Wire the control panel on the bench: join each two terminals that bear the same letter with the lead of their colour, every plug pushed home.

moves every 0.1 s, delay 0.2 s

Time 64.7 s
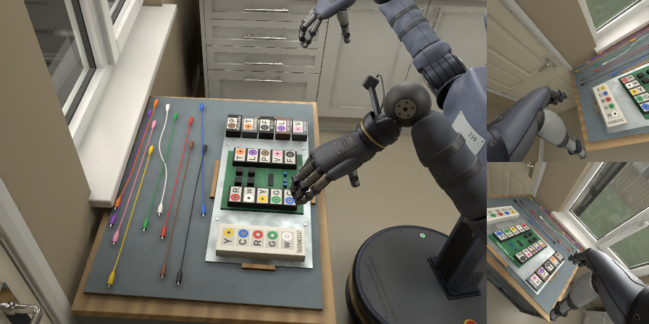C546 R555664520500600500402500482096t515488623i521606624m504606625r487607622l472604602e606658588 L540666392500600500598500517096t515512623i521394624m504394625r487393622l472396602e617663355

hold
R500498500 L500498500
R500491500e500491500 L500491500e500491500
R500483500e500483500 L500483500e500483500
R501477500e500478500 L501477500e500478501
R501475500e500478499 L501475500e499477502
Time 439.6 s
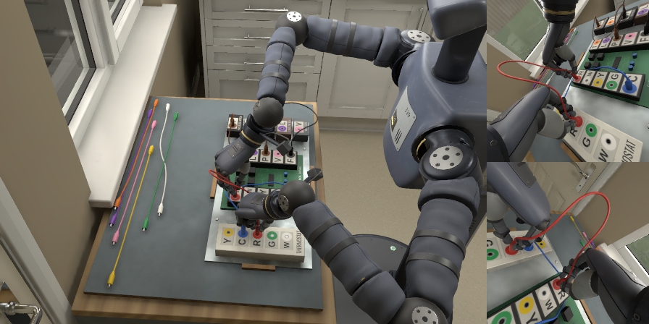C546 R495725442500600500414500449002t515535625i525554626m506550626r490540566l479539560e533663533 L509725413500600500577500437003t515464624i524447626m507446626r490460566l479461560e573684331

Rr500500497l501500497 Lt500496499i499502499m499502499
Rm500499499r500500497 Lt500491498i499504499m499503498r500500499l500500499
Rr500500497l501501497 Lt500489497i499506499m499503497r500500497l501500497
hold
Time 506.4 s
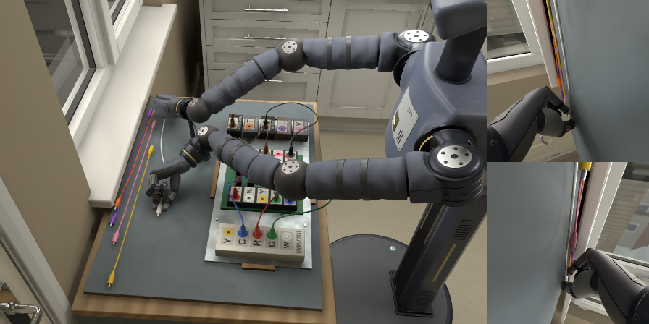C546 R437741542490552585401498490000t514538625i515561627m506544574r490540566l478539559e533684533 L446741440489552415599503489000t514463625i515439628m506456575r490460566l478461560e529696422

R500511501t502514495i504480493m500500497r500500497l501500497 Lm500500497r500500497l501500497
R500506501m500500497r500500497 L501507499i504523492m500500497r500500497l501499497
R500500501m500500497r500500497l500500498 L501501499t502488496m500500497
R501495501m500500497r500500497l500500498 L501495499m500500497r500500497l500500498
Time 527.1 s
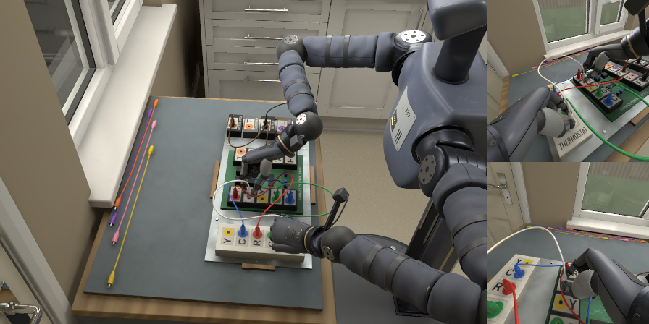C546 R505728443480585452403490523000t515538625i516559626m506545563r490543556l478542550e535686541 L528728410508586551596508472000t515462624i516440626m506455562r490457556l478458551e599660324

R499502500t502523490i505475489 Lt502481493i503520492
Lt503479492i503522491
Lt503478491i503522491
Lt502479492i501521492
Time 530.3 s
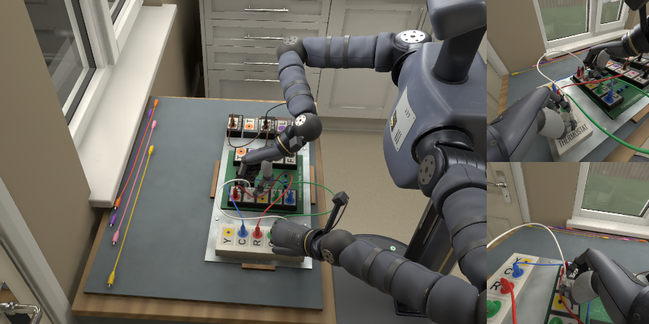C546 R505729443480586452403490523009t515530624i515564625m507543571r490541563l478540557e535687541 L528730409508586551596507472007t517467624i519435626m506455564r490457557l478458552e598661324

R506496516501498500500t500502500m500501502 L498496485498501501500i498502500m500500506r500502506l501502504
R504494514505494500500r500499501l500499501 L498494487496503502500m500500502l501500502
R501494510508490500500r500499501 L498493490493505503500m500500502r500499503l500500502
R499495507510487499500l501499501 L498494492491507503500r500500502
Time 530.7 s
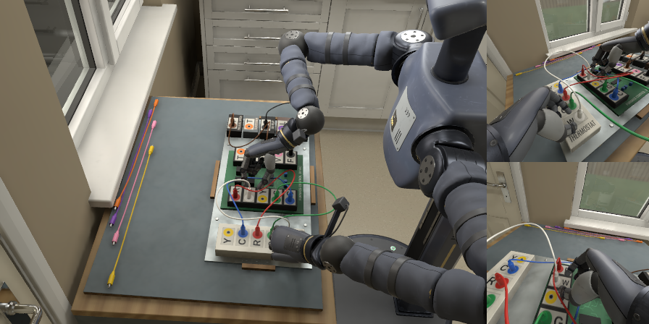C546 R507727449481586453403490520010t515528624i515564625m507543574r490541565l478540559e537685546 L527729404508587549595508471008t516470624i516436626m506457572r490460563l478460558e599654325

R498495506511486499500e501477508 L499494494490508503500m500499502
R497494506511485500500e501475505 L499493496490508504500l501501501
R497493506511485500500 L500493496490508504500
R498494506511485500500 L500494495490507504500
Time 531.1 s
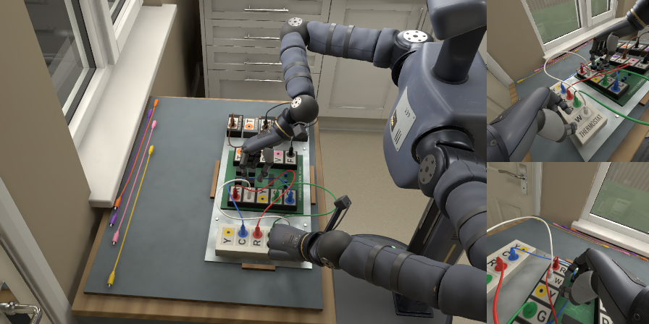C546 R507725453490593464401489499010t515529624i515564625m507544574r490540566l479539560e538677551 L527726400508593536591507460008t515470624i515436626m506457574r490460566l478460559e601652325

R498494506511485500500 L500493495489507504500
R497494506512486499500 L500493496489508503500e497495502
R497494506512486499500 L500494496490508503500
R498495505511485500500 L499494495490508504500
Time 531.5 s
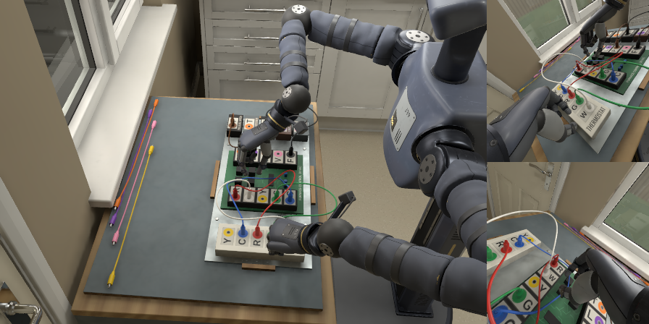C546 R506723456496598479404491475010t515529624i515564625m507544574r490540566l479539560e538668553 L527723397505598519586505449009t515470624i515436626m506456574r490460566l479461560e601650326

R499495505511485500500 L500494495490507504500
R499496505509488500500 L500495497492506503500
R499497503506492500500 L500497498494505502500
R500499502503496500500
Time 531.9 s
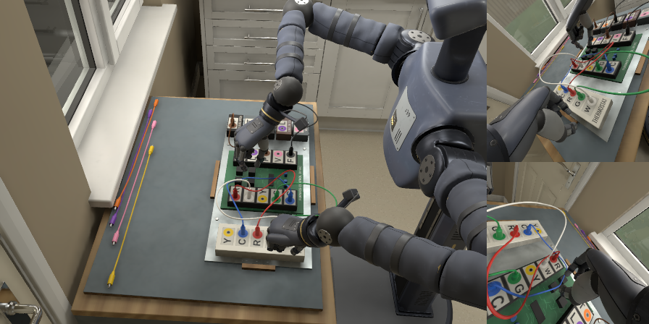C546 R506720459500600496411498454010t515529624i515564625m507544574r490540566l479539560e539661552 L526721394502600504579501439009t515470624i515436626m506456574r490460566l479461560e600648326

hold
R500500500
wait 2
Lt499505501i500494501m500500504
Lt499517502i500480502m499499520
Lt499531501i505467501m498478541
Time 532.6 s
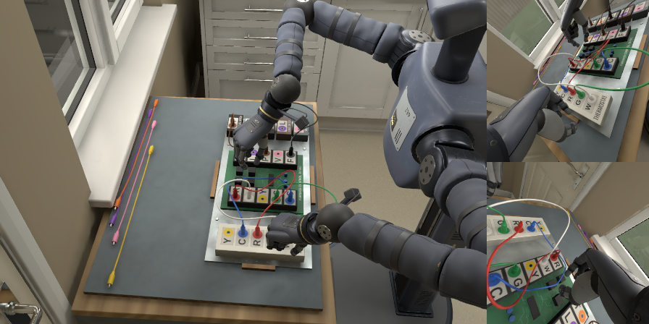C546 R505720459500600499414499449010t515529624i515564625m507544574r490540566l479539560e539659552 L526720394500600500577500436009t515470624i515436626m506456575r490460566l479461560e600647327

Lt500535498i505468498m497449544
Lt501525496i506479496m501442527
Lt501513497i505491497m502463507
Lm502483500
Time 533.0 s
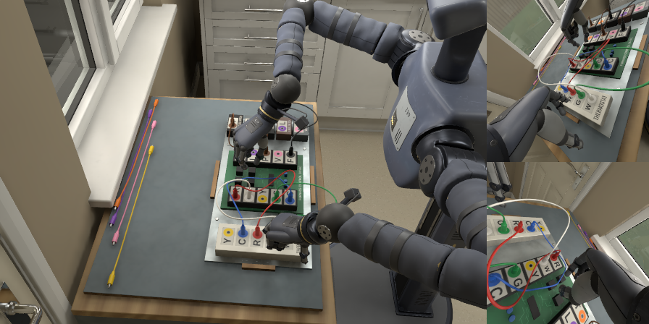C546 R505720459500600499414499449010t515529624i515564625m507544574r490540566l479539560e539659552 L526720394500600500577500436079t515504625i520400626m504422624r490460566l479461560e600647327

hold
Lm500497500
hold
Rt500496501i500506501m499500504
Rt500484503i499520503m498505523
Rt500469501i505532501m498527543
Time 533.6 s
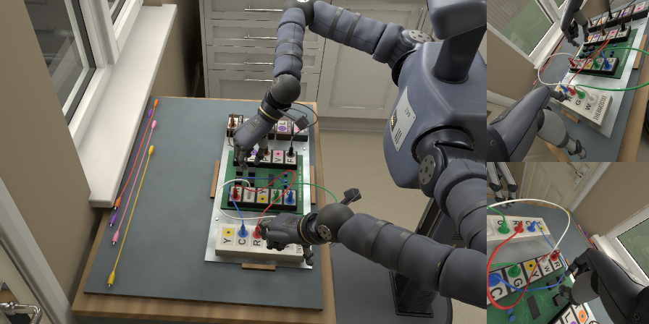C546 R505720459500600499414499449010t515529624i515564625m507544574r490540566l479539560e539659552 L526720394500600500577500436096t515512623i524399626m506394626r490460566l479461560e600647327

Rt501465498i505531498m501552543
Rt501475496i503522496m502554525
Ri503511497m501533506
Ri504504499m500516500
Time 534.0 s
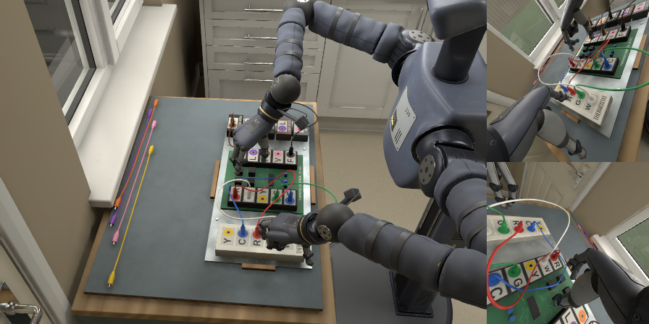C546 R505720459500600499414499449067t515500626i519595627m506569619r490540566l479539560e539659552 L526720394500600500577500436096t515512623i524399626m506394625r490460566l479461560e600647327

hold
hold
hold
hold
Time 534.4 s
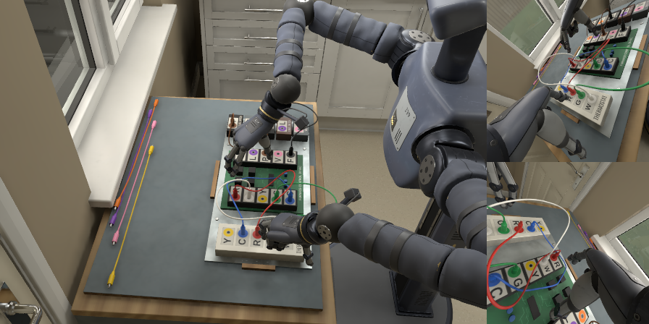C546 R505720459500600499414499449096t515488623i523606624m506606626r490540566l479539560e539659552 L526720394500600500577500436096t515512623i524399626m506394625r490460566l479461560e600647327

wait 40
Rt500512501i500493501m500493499 Lt500494502i500504500m500506500
Rt500517501i500488501m500488499 Lt500488502i500509500m500512500
Rt499516501i500487501m500488500 Lt500489501m500512500
Rt499514500i500488500m500487500 Lt500489500i500504498m500512500
Rt500514500i500489500m500487500 Lt499491499i500506499m500512500
Rt500513500i500489500m500488500 Lt499490500i500510500m500512500
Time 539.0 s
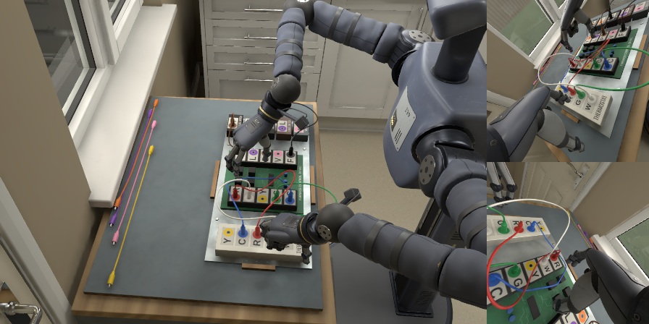C546 R505720459500600499414499449076t515504624i524594626m506595625r490540566l479539560e539659552 L526720394500600500577500436080t516502625i523408627m506405625r490460566l479461560e600647327

Rt500511500i500489500m500488500 Lt500489500i500511500m500512500
Rt500509500i500488500m500488500 Lt500489500i500511500m500512500
Rt500508500i500488500m500488500 Lt500490500i500511500m500512500
Rt500498500i500498500m500498500 Lt500490500i500512500m501511500
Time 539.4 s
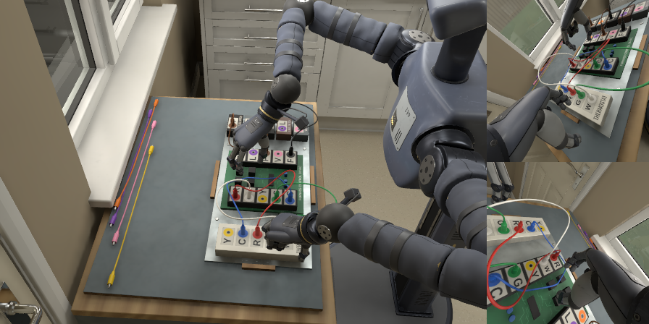C546 R505720459500600499414499449045t515519624i524580626m506580625r490540566l479539560e539659552 L526720394500600500577500436056t515490625i523418626m506420626r490460566l479461560e600647327

Rt501504499i500497499m500498499r500500499l500500499 Lt500490500i500506500m501506500
Rt500503500i500495500m500495500r500501500 Lt500495500i500506500m500503500
Rt500503500i500495500m500496500r500500501 Lt500496500
Rt500502500i500497500m500496500r500500501 Lt500498499i500503499m500502499
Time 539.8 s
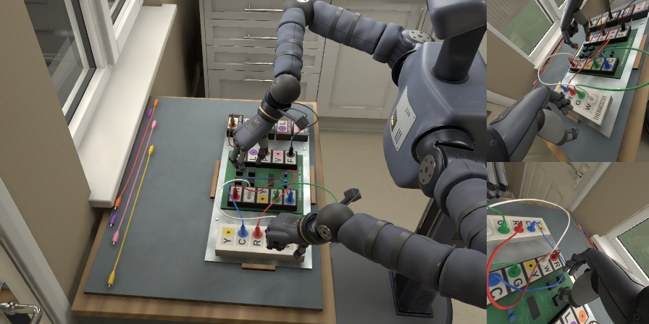C546 R505720459500600499414499449032t515524624i524571625m506571625r490540566l479539560e539659552 L526720394500600500577500436030t515477625i523431626m507433626r490460566l479461560e600647327

Rt500503500i500498500m500499500r500500499 Lt500498500i500501500m500501500
Rt500500501i500499500r500500499 Lt500498500
Rt500501500i500498500m500499500
Rt500499500i500501500r500500501l500500501
R500500499i500501500 L500500501
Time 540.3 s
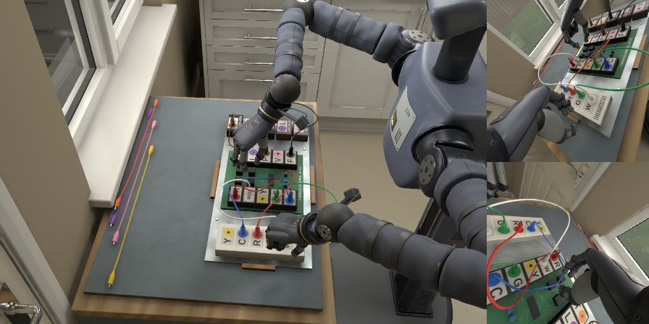C546 R505720459500600499414499449023t515528625i524565625m506566625r490540566l479539559e539659552 L526720394500600500577500436023t515472624i523434626m506435626r490460566l479461560e600647327

R499500497i500501500 L500500504
R498500493 L499501507
R496501489501500499500 L499502511
R496502487e495497486 L499502514e488518497
R496502486 L498502514e487516498
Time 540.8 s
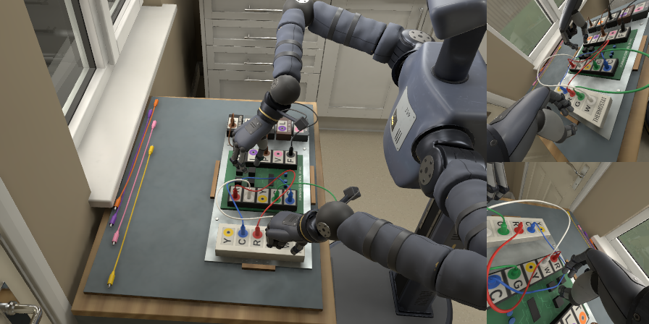C546 R505720458500600499414499449023t515528624i524566625m506565625r490540567l478539560e538659550 L526720396500600500577500436022t515472624i523435626m506435626r490460566l479461560e599649326

R496501486 L498502514
R496501487 L499502515499500501500
R497502487500499500500 L500502516
R499502487 L502502516500500500500
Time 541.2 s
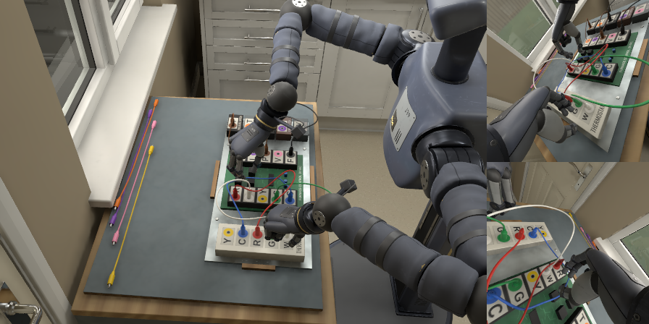C546 R503721452501600500414501449023t515528624i524566625m506565625r490540567l478539560e536659544 L525721401501600500577500437022t515472624i523435626m506435626r490460566l479461560e593655325

R502502486 L504502514
R504502486 L505502512
R504503487 L506503511
R503505491 L505505509
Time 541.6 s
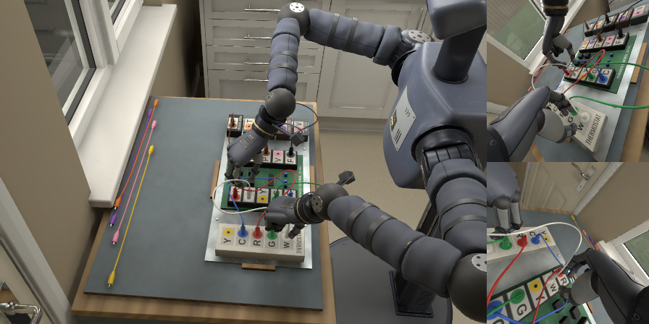C546 R503722446501600501414501449023t515528624i524565625m506565625r490540567l478539560e534660538 L526722408500600499577499437022t515472624i523435626m506435626r490460566l479461560e586648329

R502506495 L503507506m500499500
R501506498m501501501 L502507503i501500499
R501506500 L501505501m501498500
L501504500
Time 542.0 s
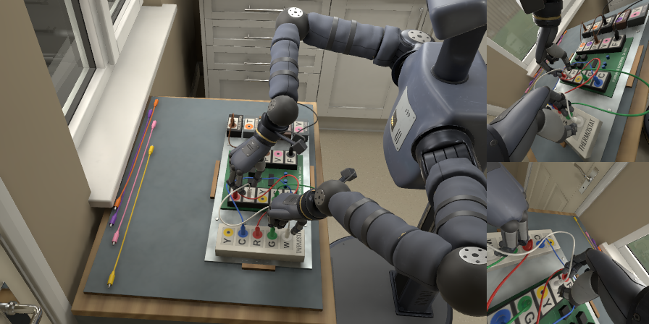C546 R504724442500600501414501449022t515528624i524565625m506565625r490540567l478539560e533661534 L527724411500600500578500437021t515472624i523435626m506436625r490460566l479461560e582646330

R501503500 Li500499501m501497501
Lm501496501
hold
hold
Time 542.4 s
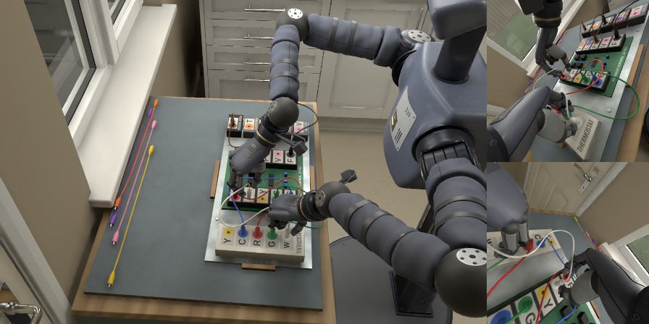C546 R504724442500600500414500449023t515528624i524565625m506565625r490540567l478539560e533662534 L527725412499600500578501437021t515472625i524435625m506436624r490460566l479461560e582647330

Lm502496502
hold
hold
R501502501
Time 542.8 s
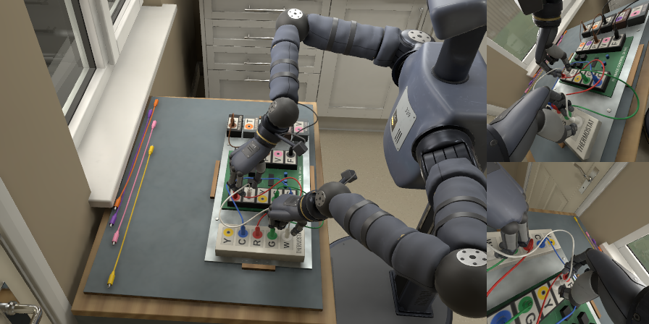C546 R504724442500600500414500449023t515528624i524565625m506565625r490540567l478539560e533662534 L528725412499600500578501437022t515472625i524434626m506435625r490460566l479461560e582647330

R501502502t500504500i500496500m501496500 Lt500495500i500506500m500502501
R500502502t500505500i500495500m500495500 Li500507500m500504501
Rt500505500i500495500m500495500 Lt500495500i500507499m500505500
Rt500504500i500495500m500495500 L502502500t500495500i500507500m500506500
Rt500504500i500495500m500495500 Lt500495500i500506500m500506500
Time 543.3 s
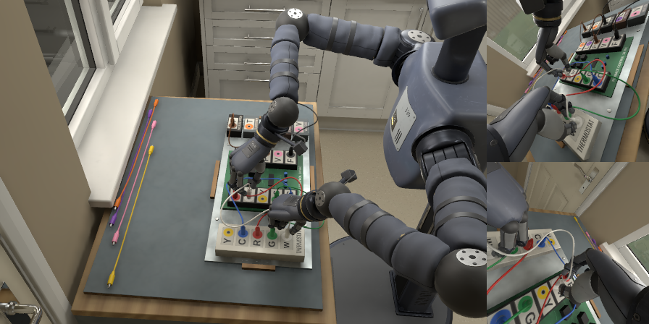C546 R504724442500600500414500449015t515532624i524561625m507562625r490540567l478539560e533662535 L527725412499600500578501437014t515467625i524440626m506438626r490460566l479461560e582647330

Rt500504500i500494500m500494500 Lt500500499i499506500m500506500
Rt500501500i500494500m500494500 Lt500502500i499507499m500506499
Rt500499500i500494500m500493499 Lt500502500i500507499m500507499
Ri500494499m500493499 Lm500506499
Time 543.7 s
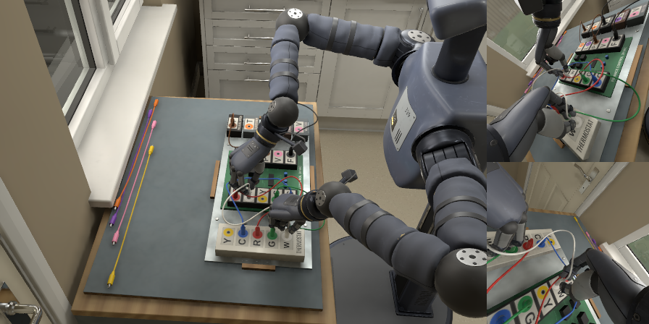C546 R504724442500600500414500449006t515535625i524555626m507558626r490540567l478539560e533662535 L528725412499600500577501437004t515465624i524447626m506444626r490460566l479461560e582647330

Ri500498499m499492499 Lt500498499i500501499m500501499
Rm499493499 Lt501492498i499502499m500503498r500500499l500500499
Rt500504499i499497499m499498499r500500499 L500500500t501489497i499503499m500505497r500500497l500500497
Rt500509498i498495499m500499498r500500498l500501498 Ll501500497
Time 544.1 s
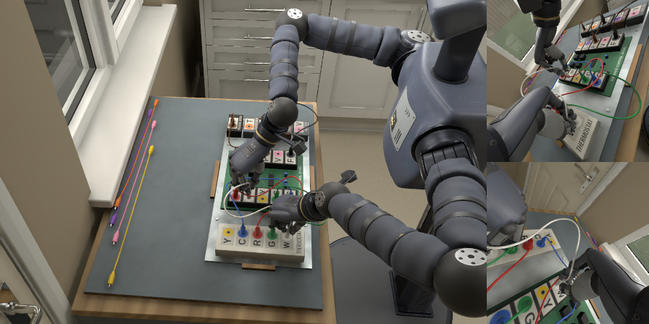C546 R504725442500600500414501449002t515534625i524551625m506550626r490540567l478539560e533662535 L528726412500600500577500437000t515466624i523454624m506447625r490460566l479461560e581647330

Rt500507498m500500499r500500497l501500497 Lm499505498r500500497
Rr500500497l501500497 Lr500500497l501499497
R500501501t501506499i499495498m500499500r500500497l501500497
Rr500500497 Lr500500497l500500498
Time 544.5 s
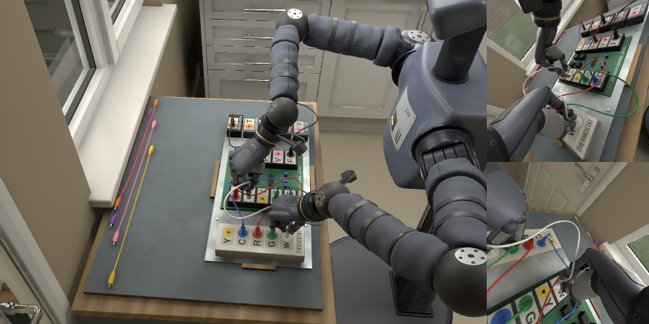C546 R504725442501600500414501449000t514536624i524551626m506548624r490540564l479539558e533662535 L528726412500600500577500437000t515463624i523455624m506447626r490460563l479461557e581647330

Ri499495498r500500497l500501498 Lr500500497l500500498
Rt502508498i498494498m500498499l500501498
Rt502509497r500501497l500501498
Rt502511496i498493497m500497498l500501498 Lr499499499l500499499
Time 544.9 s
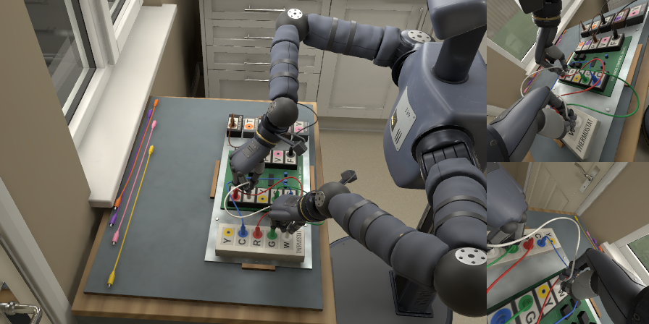C546 R504725442501600500414501449000t514537624i524550626m506548624r490540560l479540555e533662535 L528726412500600500577500437000t515463624i523455624m506447626r491460559l479460553e581647330

R500503500t502512496i498492497m500496498r500501498l500501498 L500502500
R500504500r500501498 L499503500
R500505500l500501499 L500504499t501492498r500499499l500499499
R500506500r499501499 L500505499t501491497i499502499m500506497
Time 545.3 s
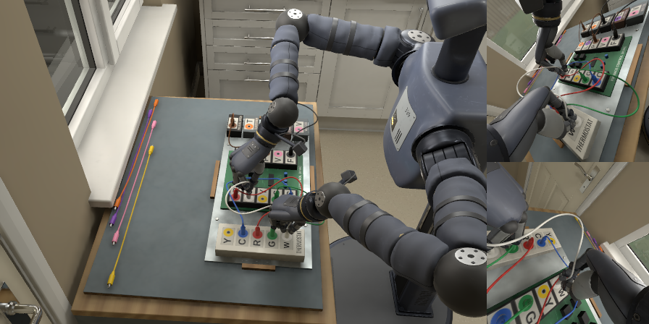C546 R504725442501600500414501449000t514539624i525548625m506545623r490541558l478541552e533662535 L528726412500600500577500437000t515463624i523455624m506447626r490459558l479459552e581647330

R500506500 Lt501490497m500507497r500499499l500499499
Lt501490497i499503499r500499499
Rr500501499
R500506501 Lr500499499
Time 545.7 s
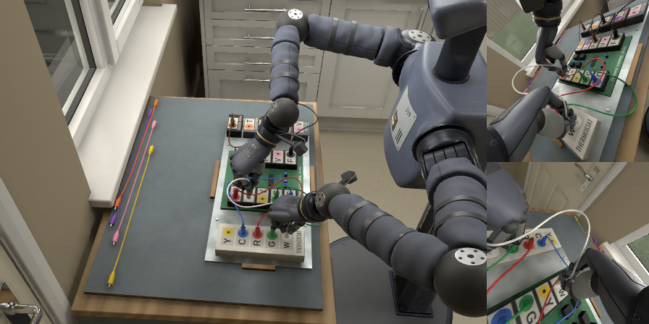C546 R504725442500600500414500449000t515539624i525547625m506545623r490542557l478542551e533662535 L528726412499600500577500437000t515462624i523455624m506447626r490458557l478458551e581647330

Re500499499
hold
hold
R499501500
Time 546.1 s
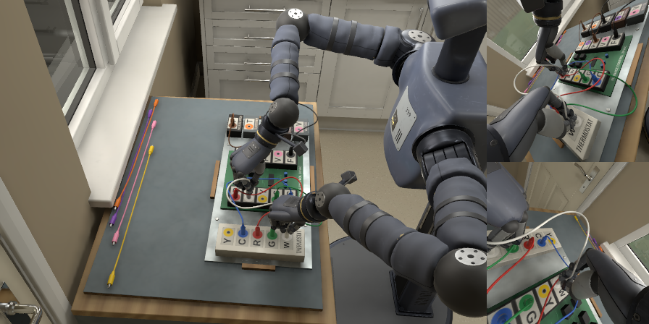C546 R504725442500600500414500449000t515539624i525547625m506545623r490543556l478542551e533662535 L528726412499600500577500437000t515462624i523456624m506447626r490457556l478458551e581647330

R499496500
R499493500
R499492500t500507498i498496499m499499500
Rt500502499i500502500m500503501r500499502l501499501
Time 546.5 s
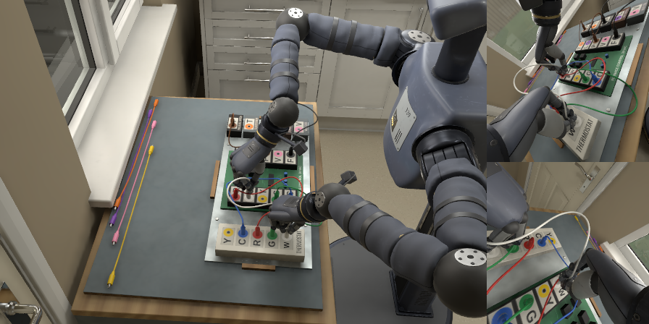C546 R504725442501600501414501449000t516541623i524546624m506545623r490543556l478542551e533661535 L528726412499600500577500437000t515462624i523456624m506447626r490457556l478458551e581647330

R499498500t499494501i500511502m501513502r500499504l501499503
Rt499489501i500517502m501518502r500497507l501498504
Rt500489501i501518501m501516501r500498507l501498507
Ri500516499m499508500r500499505
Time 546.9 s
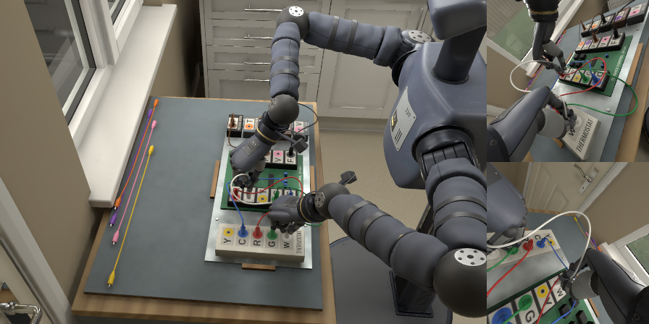C546 R504723442501600500414501449000t515538624i523550626m507554625r490542559l479541553e533660535 L528726412499600500577500437000t515462624i523456624m506447626r490457556l478458551e581647330

Ri500506499
Rr500500501l500500501
Ri500498500r500500501
R500503500i500499500
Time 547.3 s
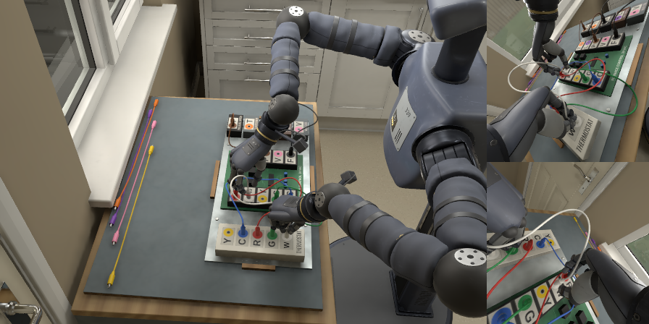C546 R504723442501600500414501449022t515529625i524566625m506565625r490540565l479539559e533660535 L528726412499600500577500437000t515462624i523456624m506447626r490457556l478458551e581647330

R501505499
R501507499
R501507500
R500505500500500500500
R500504500
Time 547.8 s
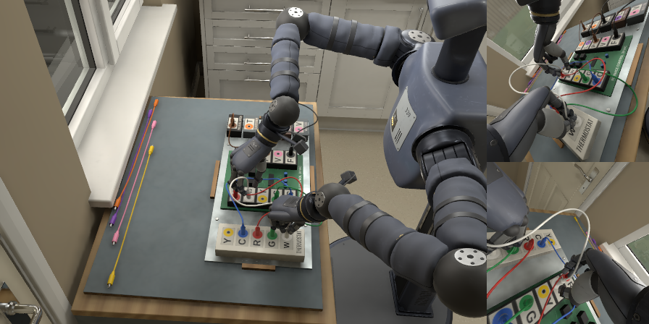C546 R504724442500600500414500449022t515528625i524565625m506565625r490540566l479539559e533661534 L528726412499600500577500437000t515462624i523456624m506447626r490457556l478458551e581647330

hold
Rm501501501
hold
hold
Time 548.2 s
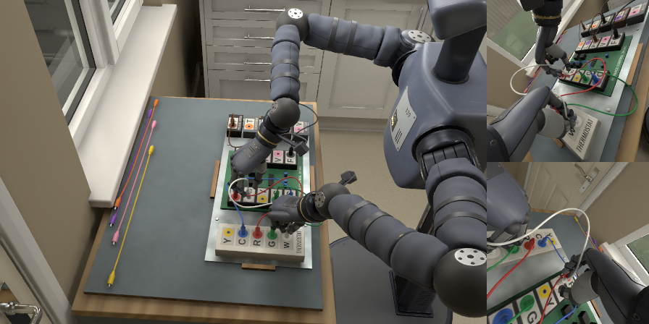C546 R504725442500600500414500449022t515528625i524565625m506565625r490540566l479539559e533662534 L528726412499600500577500437000t515462624i523456624m506447626r490457556l478458551e581647330

R498502501
R496502502t500505500i500495500m500496500
Rt500506500m500495500
R498503501t500506500i500494500m499495500
Rt500505500i500494500m499495500
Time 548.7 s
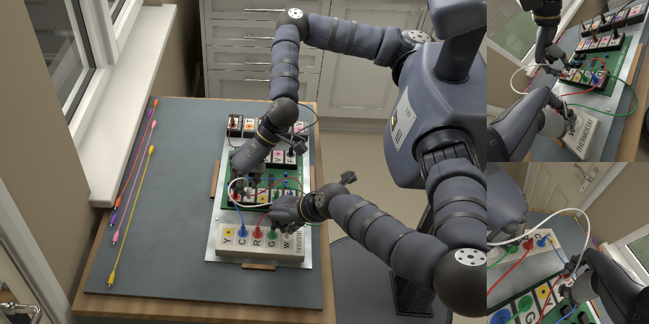C546 R504725442500600500414500449017t515531625i524563626m507563625r490540566l479539559e533662535 L528726412499600500577500437000t515462624i523456624m506447626r490457556l478458551e581647330

Rt500505500i500494500m500495500
Rt500503500i500494500m500495500
Rt500500499i500494500m500494500
Ri500494499m500494499
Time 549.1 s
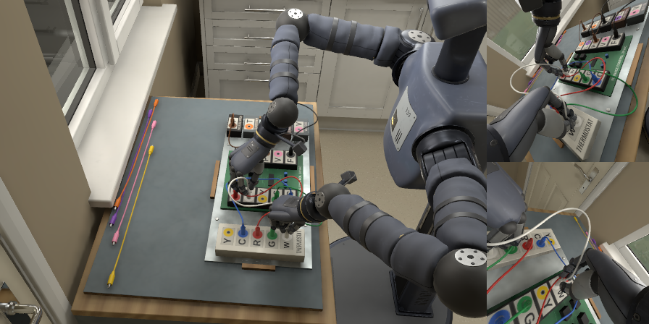C546 R503725442500600500414500448006t515536625i524555626m507558626r490540566l479539559e533662535 L528726412499600500577500437000t515462624i523456624m506447626r490457556l478458551e581647330

Ri500498499m500493499
Rm500493499
Rm499493499
Ri499499500m499498499
